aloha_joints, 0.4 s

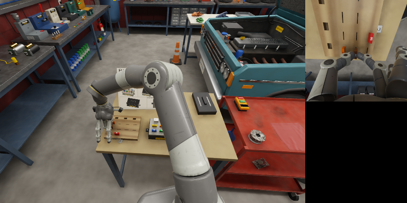R joints -2 49 39 87 -52 67 -132, 599 296 65, -2 0 -100, -96 26 2, 2, tips 0 -15 175, 30 115 165, 0 10 177, -30 115 165. Torso joints 767. Camera 21 141 790, 70 -14 -70, -20 -98 0
[-0.041, 0.862, 0.687, 1.517, -0.914, 1.171, -2.304, 0.01, 0.000, -0.015, 0.175, 0.030, 0.115, 0.165, 0.000, 0.010, 0.177, -0.030, 0.115, 0.165, 0.767]

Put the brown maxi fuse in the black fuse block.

[0.070, 0.724, 0.734, 1.615, -0.860, 1.211, -2.385, 0.00, 0.000, 0.005, 0.165, 0.030, 0.102, 0.173, 0.000, -0.019, 0.160, -0.030, 0.102, 0.173, 0.767]
